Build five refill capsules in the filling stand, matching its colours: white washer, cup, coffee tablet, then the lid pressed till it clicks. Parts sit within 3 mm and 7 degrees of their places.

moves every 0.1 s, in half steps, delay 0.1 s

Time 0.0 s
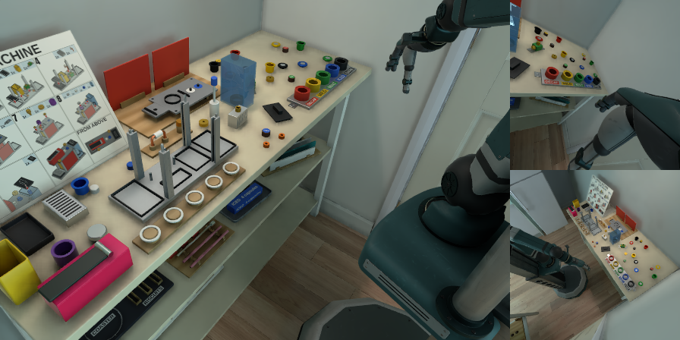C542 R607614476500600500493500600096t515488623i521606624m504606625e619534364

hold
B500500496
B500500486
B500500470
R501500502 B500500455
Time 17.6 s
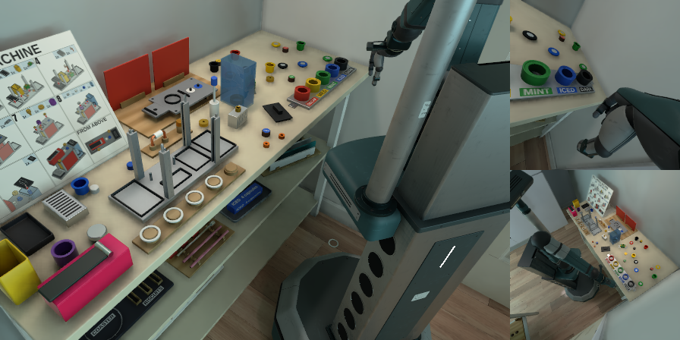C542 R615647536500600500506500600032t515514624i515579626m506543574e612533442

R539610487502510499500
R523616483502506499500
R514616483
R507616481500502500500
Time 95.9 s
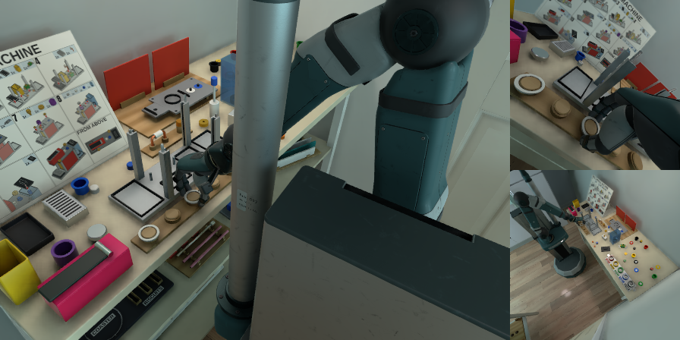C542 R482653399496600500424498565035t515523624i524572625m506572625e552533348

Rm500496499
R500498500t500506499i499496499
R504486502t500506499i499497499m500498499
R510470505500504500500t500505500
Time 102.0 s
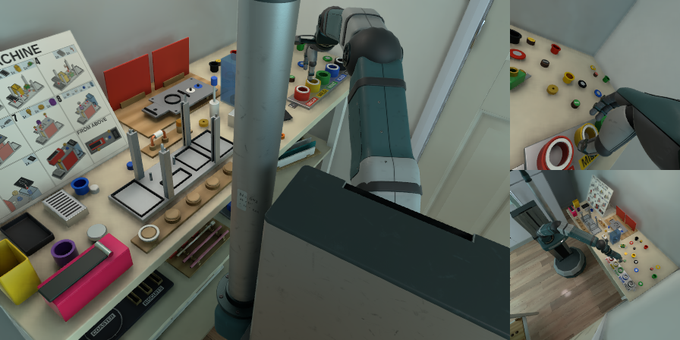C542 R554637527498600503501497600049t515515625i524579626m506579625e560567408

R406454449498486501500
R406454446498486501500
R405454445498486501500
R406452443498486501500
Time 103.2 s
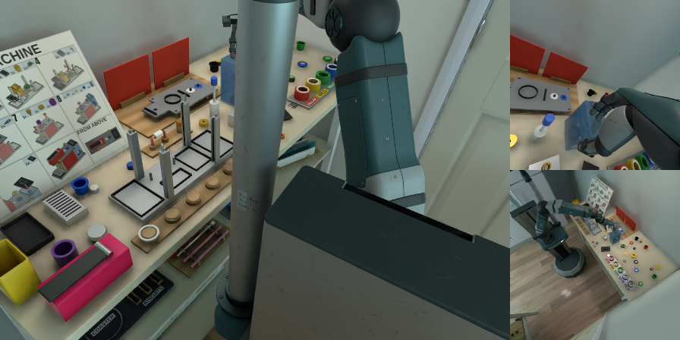C542 R498617490493600500471498596049t515515625i524579626m506579625e544546382

R408500424497484503500
R409500422497484503500
R411500421498484501500
R412500420500482503500
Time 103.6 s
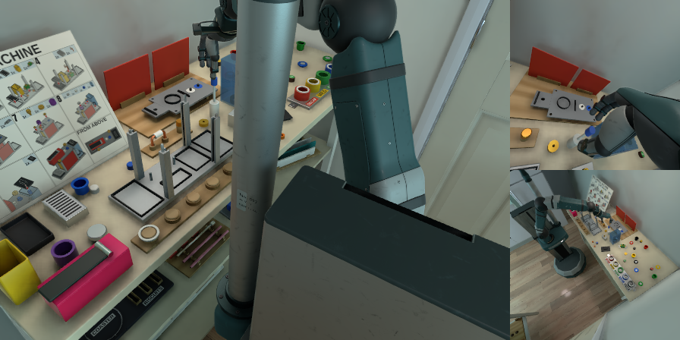C542 R479617475492600498460499592049t515515625i524579626m506579625e540544376

R414502416498482504500
R416506414497484503500
R417514413497484503500
R418522414497484503500
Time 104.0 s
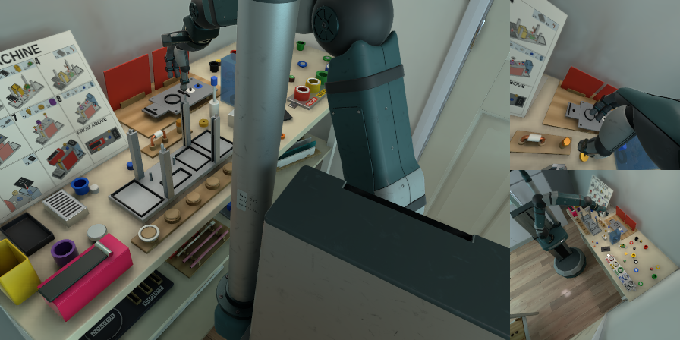C542 R462618459491599496449499586049t515515625i524579626m506579625e537542370

R420524413497484503500
R423526411497482503500
R425526409498482501500
R427528409497482503500
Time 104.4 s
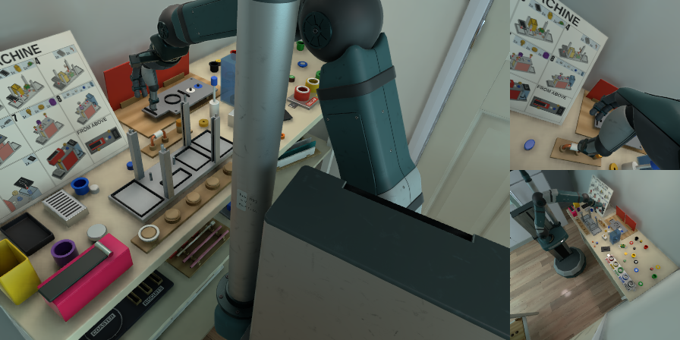C542 R446623441490599493439500579049t515515625i524579626m506579625e532543366

R429530408498482501500
R432534408498482501500
R434544411498482501500
R438554413498482501500
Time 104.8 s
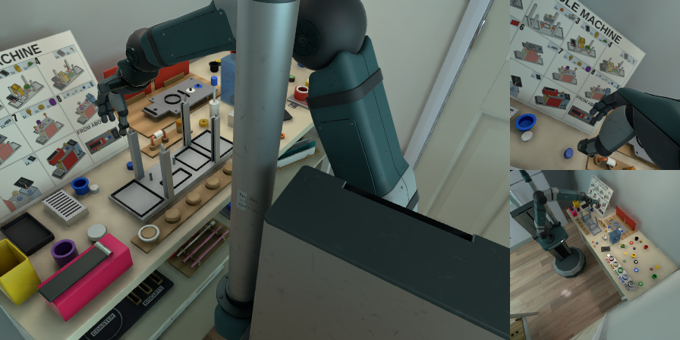C542 R432630423490599491429500571049t515515625i524579626m506579625e526544363

R444562419500482500500
R450560424500484500500
R462550440500488500500
R475534458498492501500
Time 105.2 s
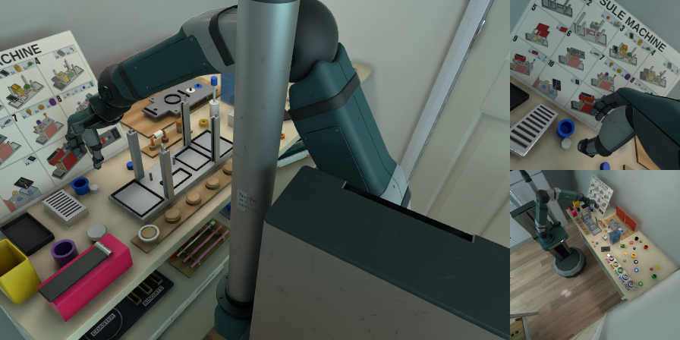C542 R422641410492599489422500563049t515515625i524579626m506579625e520547362

R487516479
R495506491
hold
R500498500500500500500
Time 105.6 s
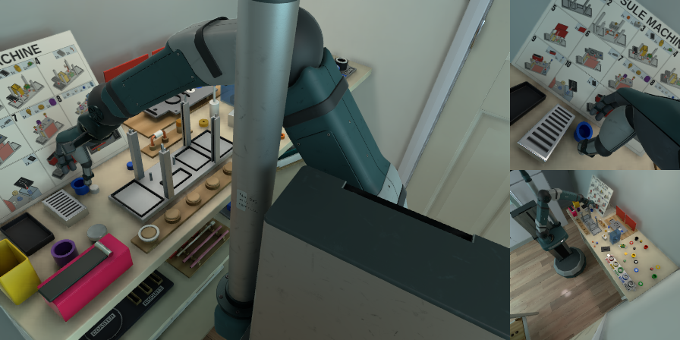C542 R419645404492599489420500560049t515515625i524579626m506579625e517549362

R502502499
R500514497
R500528497
R499536498
R500538500
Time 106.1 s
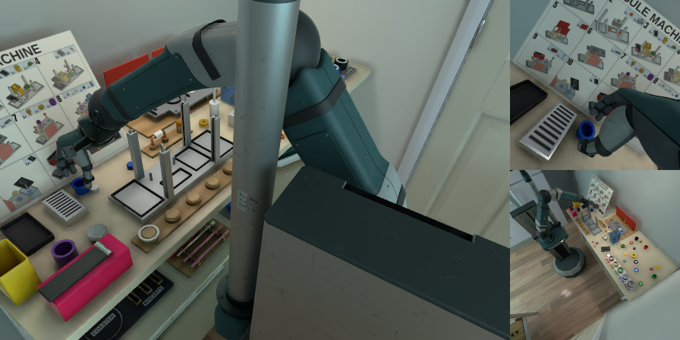C542 R419648404492599489420500560049t515515625i524579626m506579625e516550362

R500528500
R501514502
hold
hold
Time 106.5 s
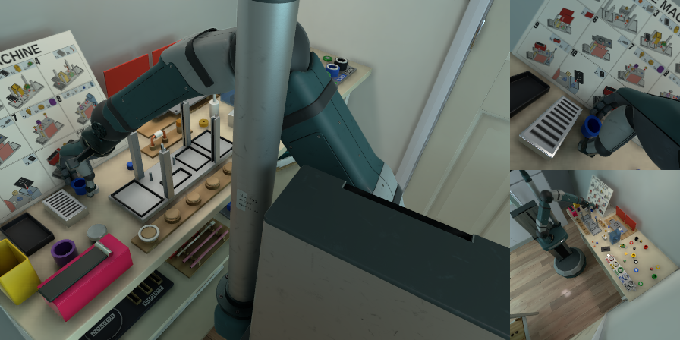C542 R419654404492599489420500560049t515515625i524579626m506579625e513552363

Rt501507500i499494500m500494500
Rt501513500i499488500m500488500
Rt500513500i500487500m500488500
Rt500503499i500498500m500499500
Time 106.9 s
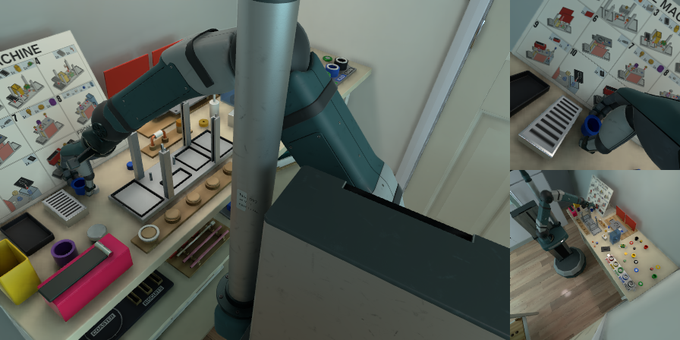C542 R419654404492599489420500560033t515523625i524571626m506571625e513552363

Rt500507498i500496499m500497499
Rt501510497i499495498m500495498
Rt501511497
Ri499494499
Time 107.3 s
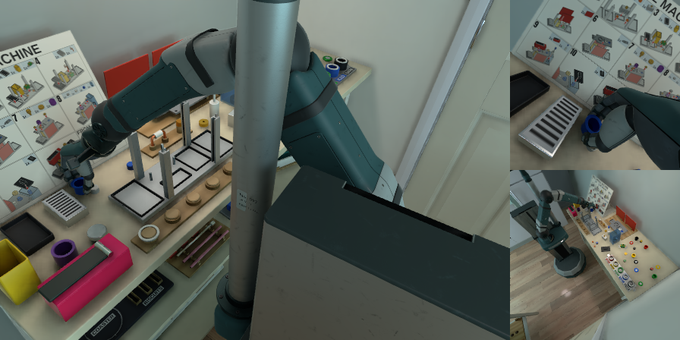C542 R419654404492599489420500560024t515528624i524567625m506567625e513552363

hold
Rt500509498
hold
R502498499
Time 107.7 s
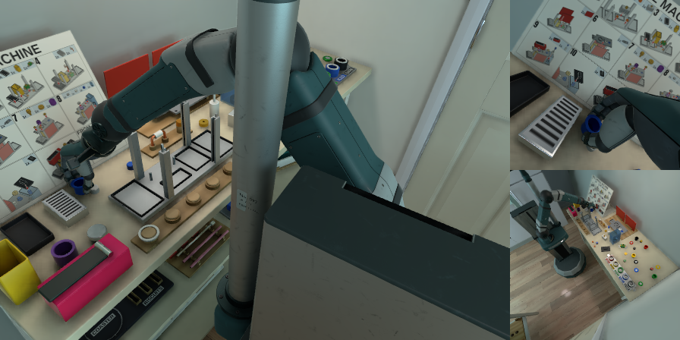C542 R419654404492599489420500560024t515528624i524567625m506567625e513552363

R503486500
R507470502
R518444511500502500500
R530422516500506500500
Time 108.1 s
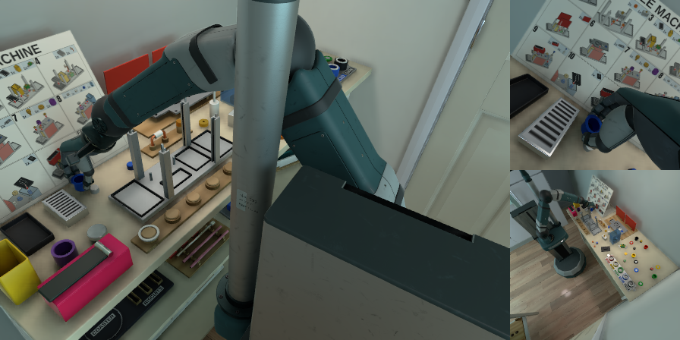C542 R420648405492599489420500560024t515528624i524567625m506567625e517549362

R540406521500508500500
R543400526500508500500
R546400529500508500500
R548400528500508500500
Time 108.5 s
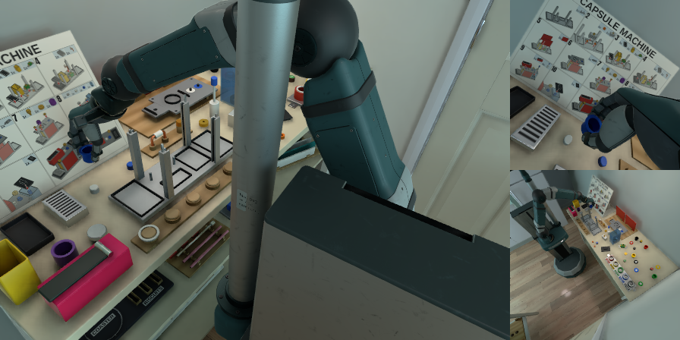C542 R429628410491599489424500565024t515528624i524567625m506567625e528542359

R549402529502508499500
R551406532502508499500
R565428539502510499500
R580454547502514499500
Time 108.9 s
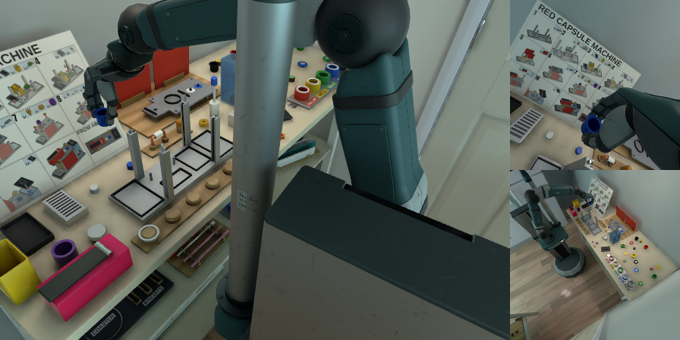C542 R438611415490599491427499569024t515528624i524567625m506567625e537538356

R591480554502516499500
R596496560502518496500
R599504560502518496500
R599504560503518497500
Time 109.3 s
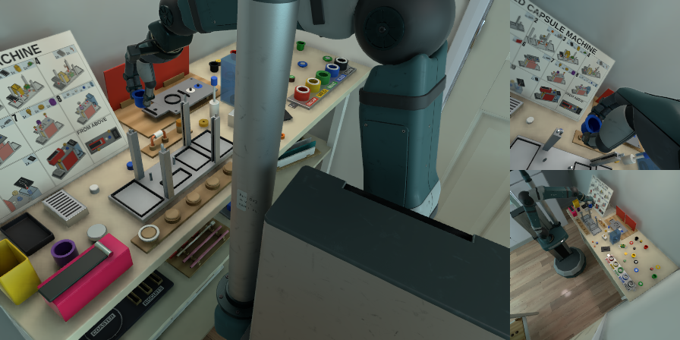C542 R459608427491599493437499578024t515528624i524567625m506567625e548534352

R602504560503520497500
R603506562503520497500
R600510561503520497500
R599516560503522497500
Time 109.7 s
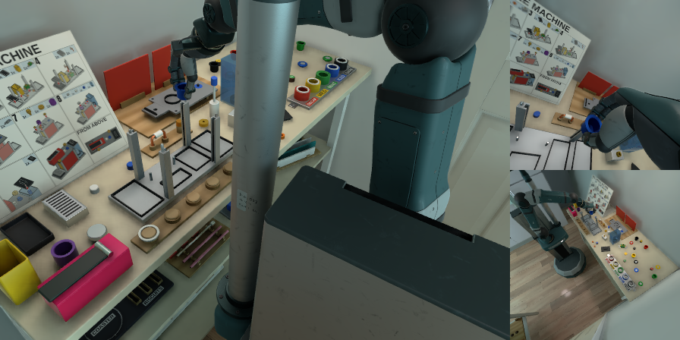C542 R476608437491599496447498585024t515528624i524567625m506567625e553534350

R589536555502520499500
R579560548500518497500
R564580540500514497500
R550586531500512500500
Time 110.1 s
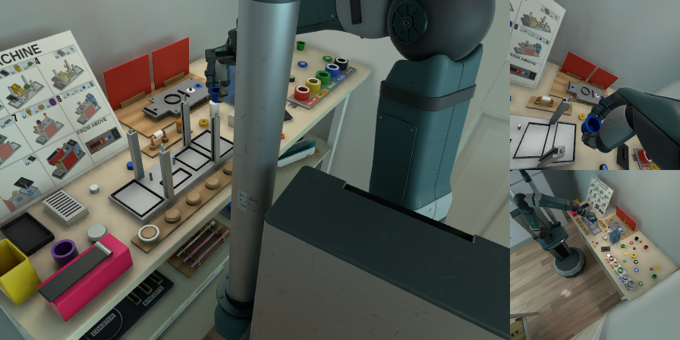C542 R494620448491600498460499592024t515528624i524567625m506567625e554534353

R538572520500510500500
R525548513
R514524507t502509498
hold
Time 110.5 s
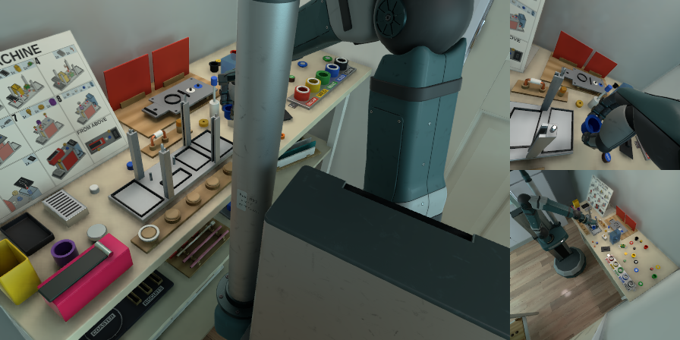C542 R499630450491600498465499593024t515528624i524567625m506567625e553535357

hold
hold
B502500500
B508500499
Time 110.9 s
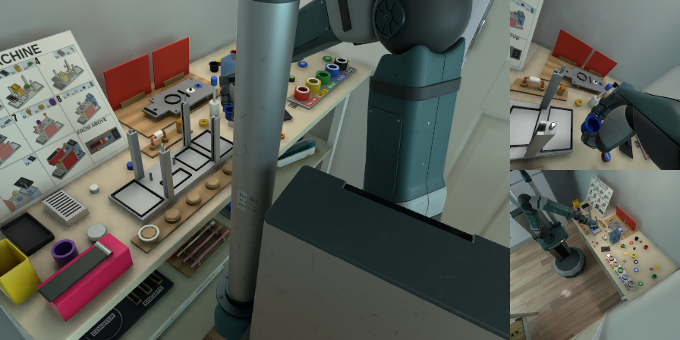C542 R500631451492600498465499593024t516528624i524567625m506567625e553535358

R501500502 B517500497
B527500494
B535500492
B543500491
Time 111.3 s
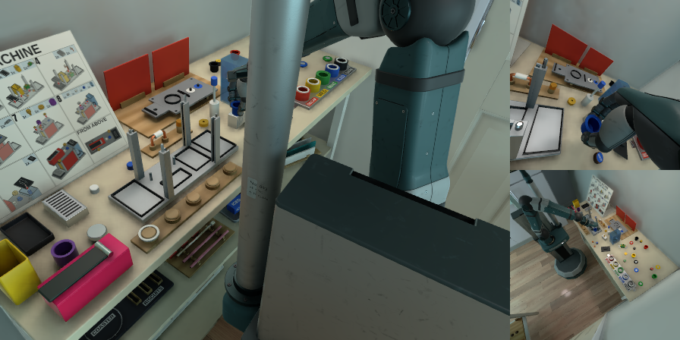C542 R505631458492600498465499594024t516528624i524567625m506567625e556535363

B551499490
B558499488
B563499488
B567499489
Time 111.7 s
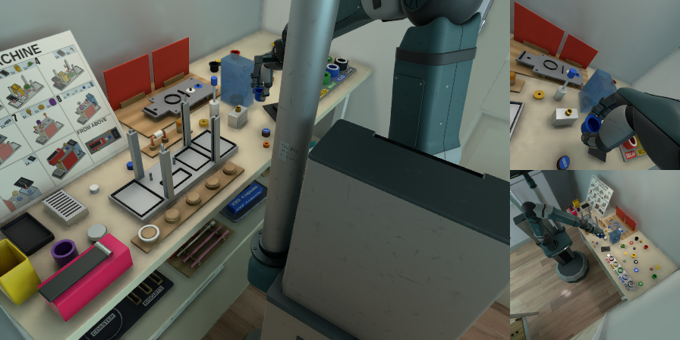C542 R520631478492600499468499595024t516528624i524567625m506567625e568535380

Rt500509498 B570499487
B573499487
B574499486
B574499486
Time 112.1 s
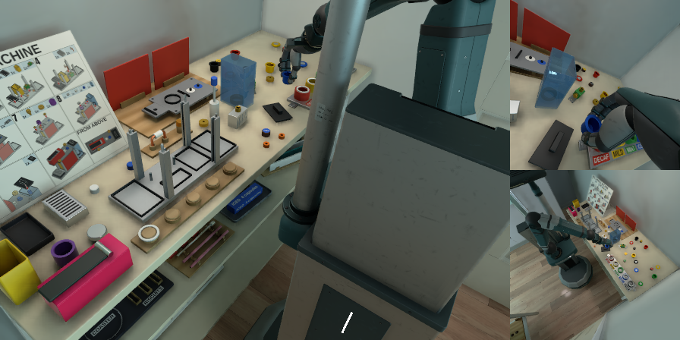C542 R544631508492600499472499596024t515528624i524567625m506567625e589535411

B572499486
B570499487
B567499488
B562499489
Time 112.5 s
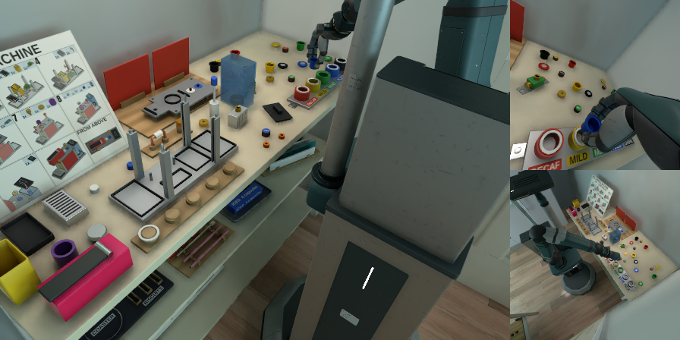C542 R567631533491600499476499597024t515528624i524567625m506567625e608535434

B555500490
B548500491
B541500492
B533500493
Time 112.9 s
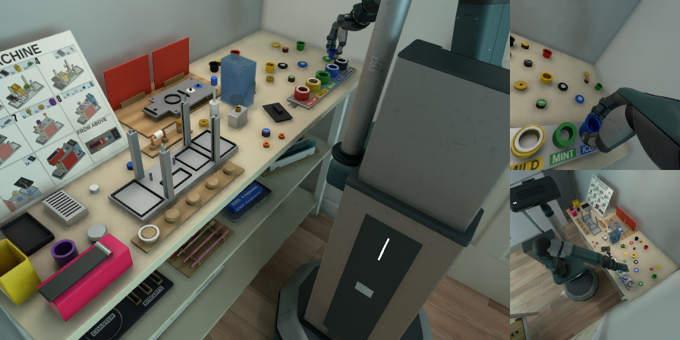C542 R583631550491600499479499598024t515528624i524567625m506567625e621535450

B524500495
B514500496
B506500498
hold
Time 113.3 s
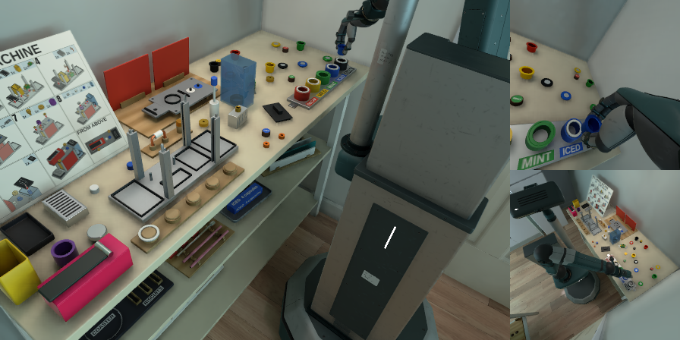C542 R588631556491600499480499598024t515528624i524567625m506567625e626535456

hold
hold
R500502500
R495508504
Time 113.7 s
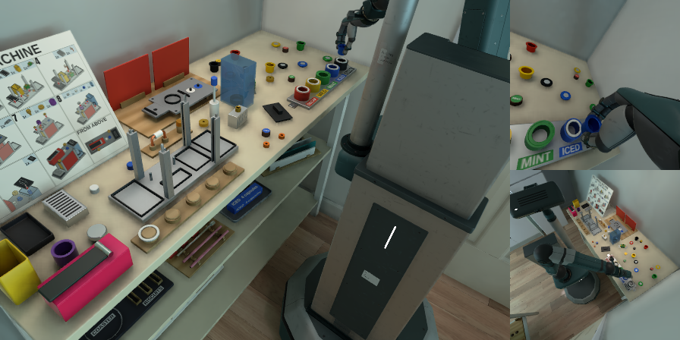C542 R588631556491600500480499598024t515528624i524567625m506567625e626535456

R489520509
R483536514500498500500
R479546515500496500500
R484542512
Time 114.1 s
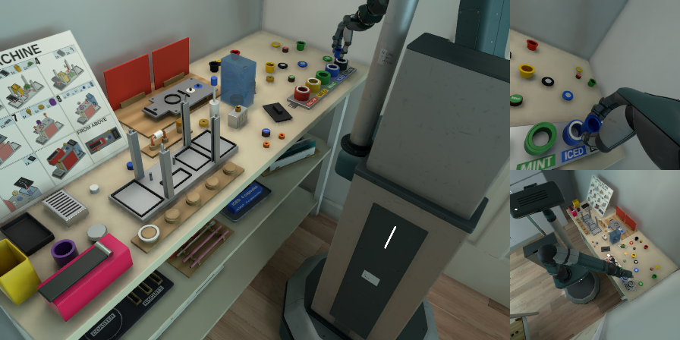C542 R585637558491600499478499598024t515528624i524567625m506567625e624537462

R491532505
R498518501
hold
hold
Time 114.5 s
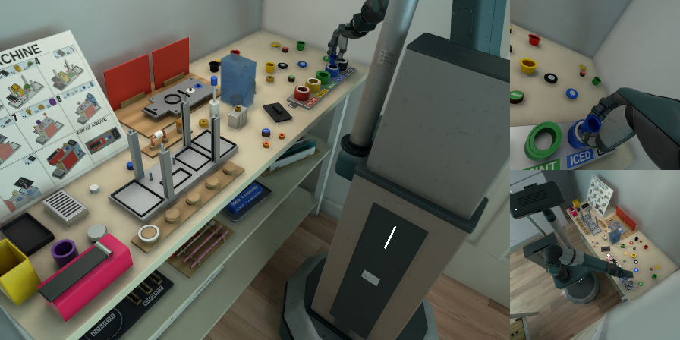C542 R584642559491600499478499598024t515528624i524567625m506567625e622538465

hold
R500506500
R500514500
R500518500
R500518500
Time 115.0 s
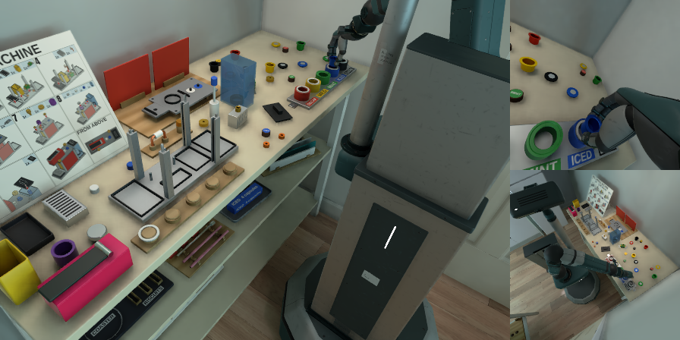C542 R584644559491600499478499598024t515528624i524567625m506567625e622538466

R500512500
R500508500t500506499i500496499m500497499
Rt500502500i500499500m500499500
Rt500499500i500501500m500501500
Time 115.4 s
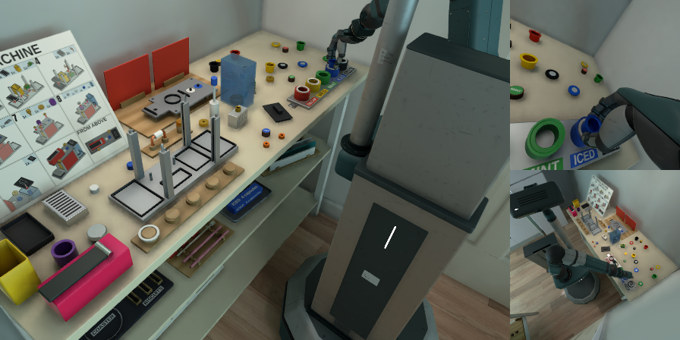C542 R584646559491600499478499598024t515528624i524567625m506567625e621539467

Rt500497500i500504500m500504500
Rt500496500i500505500m500506500
Rt500490500i500509500m500511501
Rt500492500m500511501
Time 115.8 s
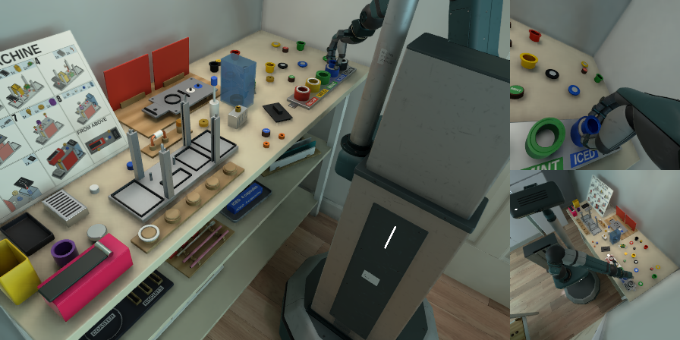C542 R584646559491600499478499598033t515524624i524571625m506571625e621539467

Rm500505500
hold
Rm500498500
R500498500t500495500i500505500m500503500
R496486498
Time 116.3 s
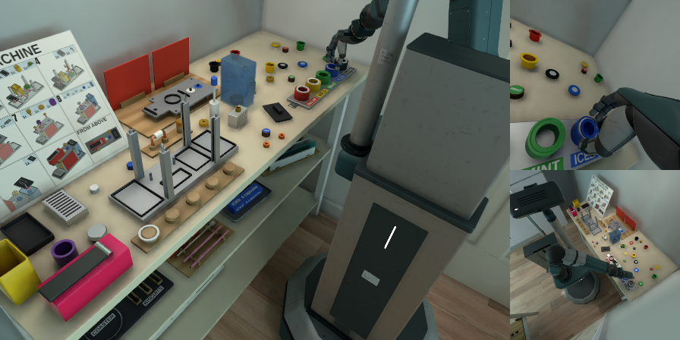C542 R584646559491600499478499598046t515517624i524577625m506578625e621539467

R489470496500496500500
R471450491502492499500t500498500i500501500
R450434485502486499500
R435424480502480496500
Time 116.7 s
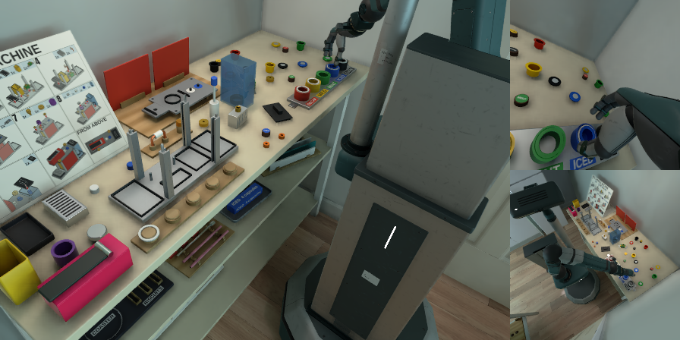C542 R579637558492600499473498596055t515512624i524582625m506582625e622537462

R425418477502474493500
R421418476501472492500
R420420474501472492500
R421422476500474494500
